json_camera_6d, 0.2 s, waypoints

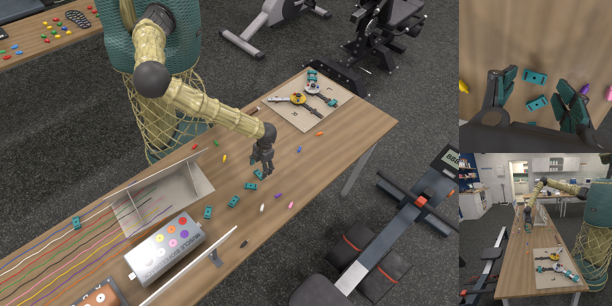R 141 63 1422, 0 61 79, 58 65 -49, 74. Base. Camera 1232, 0 -61 -79
{"arm": {"position": [0.141, 0.063, 1.422], "rotation": [0.815, -0.459, 0.353, 0.579, 0.649, -0.493], "gripper": 0.074}, "base": [0.000, 0.000, 0.000]}

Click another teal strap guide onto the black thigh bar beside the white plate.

{"arm": {"position": [0.140, 0.066, 1.425], "rotation": [0.815, -0.459, 0.354, 0.579, 0.647, -0.496], "gripper": 0.074}, "base": [0.000, 0.000, 0.001]}
